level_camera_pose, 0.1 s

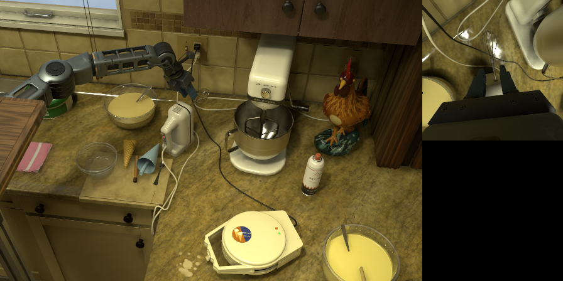R -55 1161 1373, 38 91 16, 79 -22 -58, 32. Camera 1357, 2 72 70, 100 -2 0
R486790593538591516579478442032

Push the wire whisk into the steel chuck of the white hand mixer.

R484783595538591516578478442032
